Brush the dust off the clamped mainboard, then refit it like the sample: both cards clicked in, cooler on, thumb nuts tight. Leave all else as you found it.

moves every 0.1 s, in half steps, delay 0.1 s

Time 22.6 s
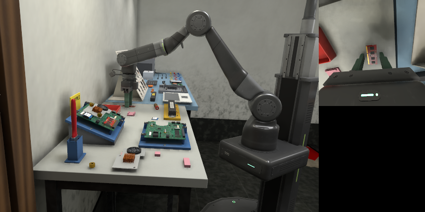C514 R466580557500600500517500599045e542480522

R500498500500500500480
hold
R503498500
hold
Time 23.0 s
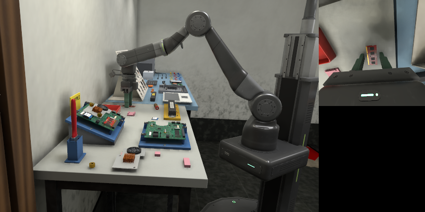C514 R466580557500600500517500599045e542481522

hold
hold
hold
R501498498500500500495
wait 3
R504470498
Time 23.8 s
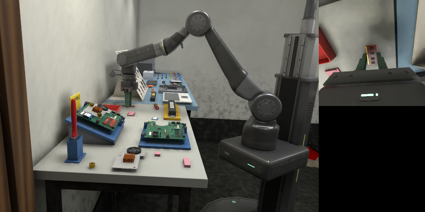C514 R466580557500600500517500599029e542480522

R506442492500498500500
R516428470502488501500
R527436443500476500500
R539458418500464500500
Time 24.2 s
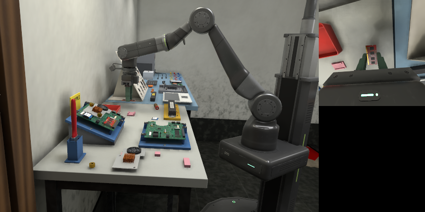C514 R468571554500600500513500599029e547476520

R547482402500458500500
R550494394500454500500
R550496391498454499500
R548498393498454499500
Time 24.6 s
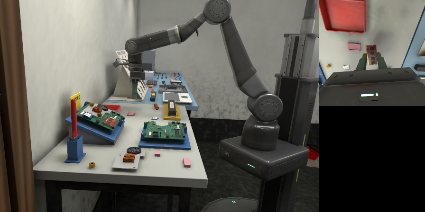C514 R477565534500600501483499599029e558467510

R550498394500454500500
R550498394500454500500
R551496393498456499500
R551496393497456500500
